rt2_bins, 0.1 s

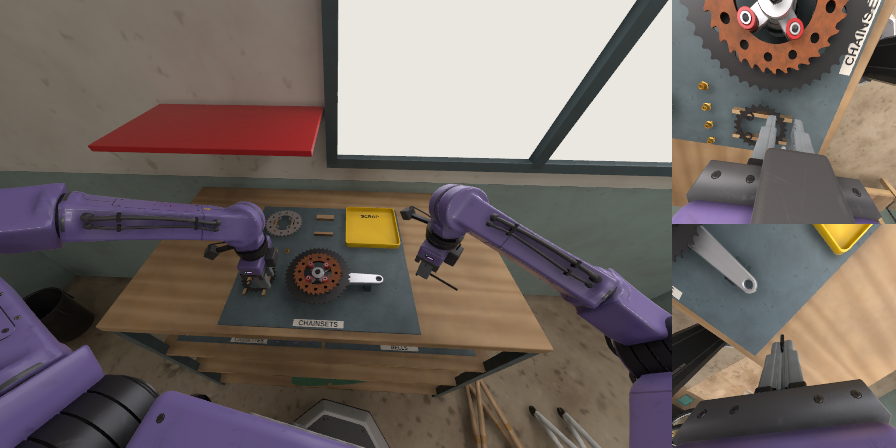R 470 -129 124, 0 0 -100, 89 -45 0, 4. L 390 265 76, 1 0 -100, -99 -17 -1, 24. Base. Head 13 46. Camera 129 18 599, 68 15 -72, 22 -98 0

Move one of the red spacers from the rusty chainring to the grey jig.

0 128 128 128 128 128 128 255 132 111 131 128 128 128 190 128 128 128 128 128
